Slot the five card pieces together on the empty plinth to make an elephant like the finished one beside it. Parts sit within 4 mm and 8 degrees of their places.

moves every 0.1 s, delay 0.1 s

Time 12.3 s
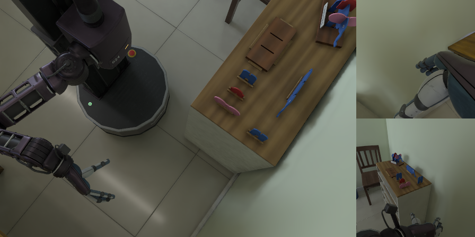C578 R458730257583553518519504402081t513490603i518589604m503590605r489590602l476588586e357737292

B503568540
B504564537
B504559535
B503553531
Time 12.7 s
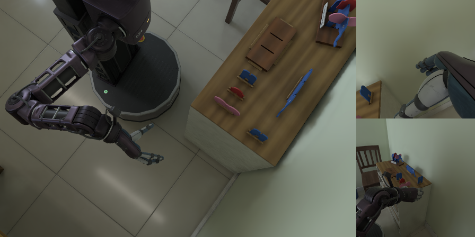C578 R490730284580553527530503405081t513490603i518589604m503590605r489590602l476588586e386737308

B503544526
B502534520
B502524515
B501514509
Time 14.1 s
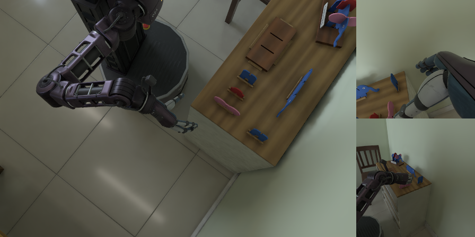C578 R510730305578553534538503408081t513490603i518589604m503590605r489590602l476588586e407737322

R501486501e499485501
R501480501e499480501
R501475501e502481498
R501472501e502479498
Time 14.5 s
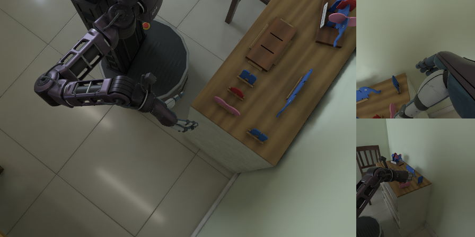C578 R510725305578553534538503407081t513490603i518589604m503590605r489590602l476588586e407733322

R501476501e500477500
R501477501e499476501
R501478501e499477501
R501478501e500479500
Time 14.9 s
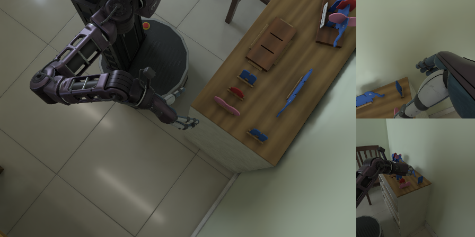C578 R510714305578553534538503408081t513490603i518589604m503590605r489590602l476588586e408724321

R501478501e500479500
R501477501e500478500
R501477501e499477501
R501481501e499480501
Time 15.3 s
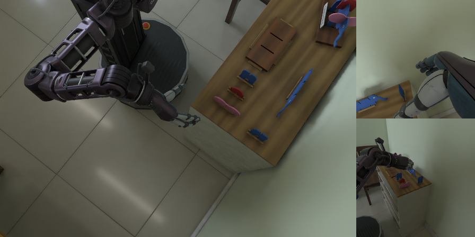C578 R510705305578553534538503408081t513490603i518589604m503590605r489590602l476588586e408715321

R501482501e499481501
R501482501e498482501
R501479501e500480500
R501479501e500479500
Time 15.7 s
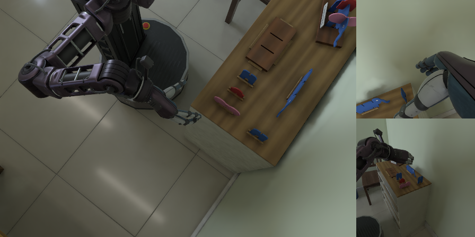C578 R510697305578553534538503408081t513490603i518589604m503590605r489590602l476588586e408707322

R501477501e499477500
R501477501e499476501
R501480501e498477502
R501486501e496480503
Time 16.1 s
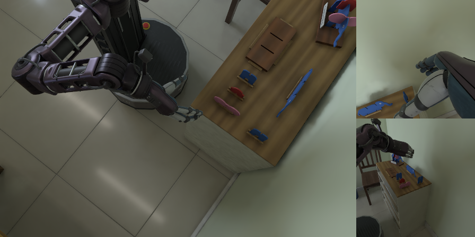C578 R510688305578553534538503408081t513490603i518589604m503590605r489590602l476588586e408698321

R501491501e497487502
hold
hold
hold
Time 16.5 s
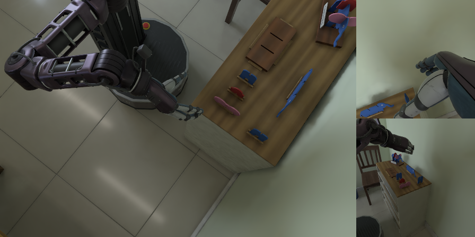C578 R510684305578553534538503408081t513490603i518589604m503590605r489590602l476588586e407692322

hold
hold
R502501501499499501500
R507505502496497503500
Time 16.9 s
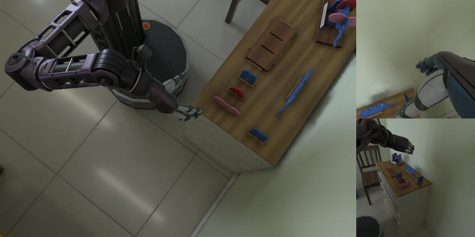C578 R510684305578553534538503408081t513490603i518589604m503590605r489590602l476588586e407692322

R515513504490493506500
R525523508482487510500
R534533512474480514500
R541543517467474517500
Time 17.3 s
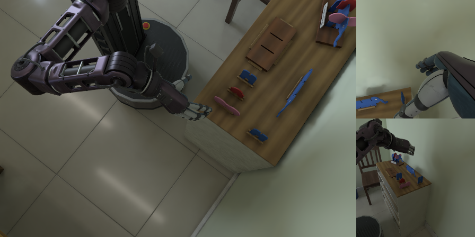C578 R516691307567567532550491414081t513490603i518589604m503590605r489590602l476588586e411692319

R545551522462469519500
R547556528458464518500
R548558535455460516500
R546558541454457513500
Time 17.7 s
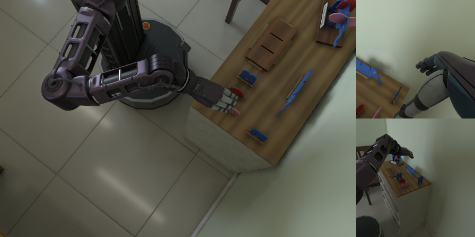C578 R533713316537592511586471457081t513490603i518589604m503590605r489590602l476588586e429696310

R543556547454455509500
R538550550456456505500e552534497
R533543553459458502500e550538503
R528536553464461499500e543536507
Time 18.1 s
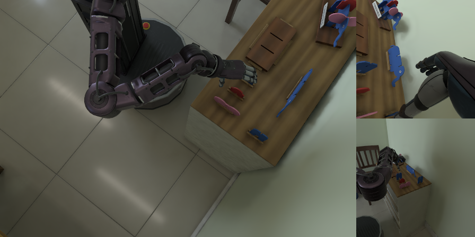C578 R549735334533590472591477533081t513490603i518589604m503590605r489590602l476588586e453708306

R523528551469466496500e536532510
R518521546474472495500e530527511
R512513537481479495500e521522510
R507508525488486496500
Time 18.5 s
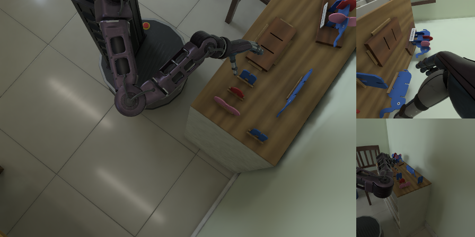C578 R558745353554572457565496575081t513490603i518589604m503590605r489590602l476588586e469722310

R503504514494492497500
R501501505498497499500
hold
hold
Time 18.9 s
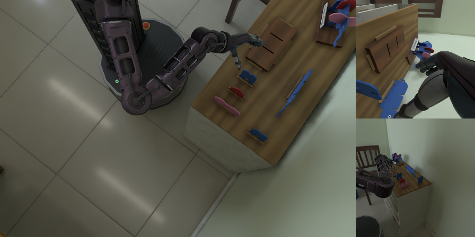C578 R560747358561567457557500582081t513490603i518589604m503590605r489590602l476588586e472726313

hold
hold
hold
R500499502
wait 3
R501505499t500510501i500490501m500489500r500489500l500492504
R502511497t500512501i500488501m500488500r500488500l500491504
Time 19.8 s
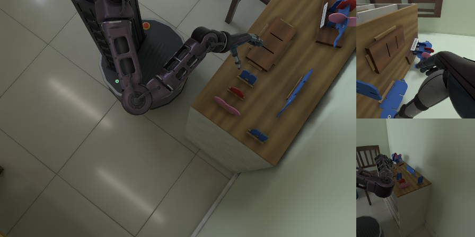C578 R560747358561567457558500582081t513490603i518588604m503589605r489589602l476588586e472725313

R503515495t500514501i500487500m500488500r500489500l500492504
R503515495t500511500i500489500m500488500r500489500l500493503
R503516495t500512500i500488500m500488500r500488500l501483502
R504516495t500511500i500488500m500488500r500488500l501490501
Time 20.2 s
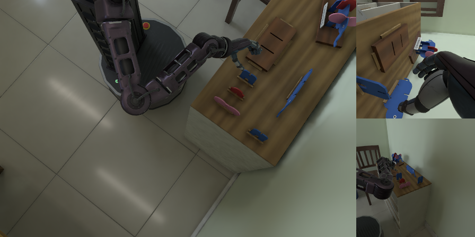C578 R561753355561567458557500582053t513507605i518571605m503572605r490573602l476576591e471727313

R504517495t500511500i500488500m500488500r500488500l500490499
R503516495499501500500t500510500i500488500m500488500r500488500l500491499
R503516496t500510500i500494500m500495500r500495500l500490500
R503517496t500504500i500495500m500494500r500494500l500495500
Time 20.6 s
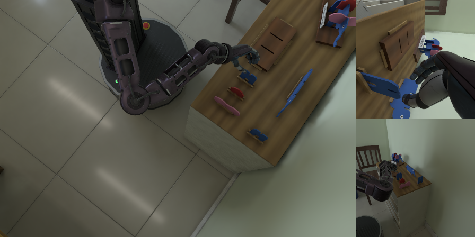C578 R562759353561567457558500581025t513520605i518556606m503557606r490558602l477560591e470730314

R504516497t500504500l500497500
R503516497t500502499i500497499m500498499
R503516497t500502500i500499500m500499500
R503517497
